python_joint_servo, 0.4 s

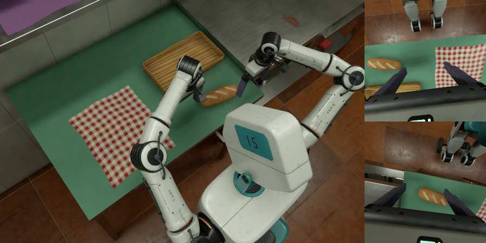R joints -7 119 26 111 -56 95 -149, 349 -368 144, 1 0 -100, 0 100 0, 128. L joints 124 -3 -97 64 -56 98 -113, 434 -62 174, 1 0 -100, 0 100 0, 128. Torso joints 242. Base. Camera 39 397 1235, 30 -35 -89, -66 -74 7
right.servo_j([-0.116, 2.083, 0.461, 1.934, -0.981, 1.658, -2.599])
right.gripper.move(0.128)
left.servo_j([2.172, -0.054, -1.687, 1.112, -0.970, 1.707, -1.968])
left.gripper.move(0.128)
torso.move(0.242)
base.move(0.000, 0.000, 0.000)

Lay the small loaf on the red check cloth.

right.servo_j([-0.109, 2.080, 0.460, 1.938, -0.980, 1.663, -2.596])
left.servo_j([2.175, -0.051, -1.685, 1.119, -0.968, 1.707, -1.963])
base.move(0.082, 0.003, 0.061)
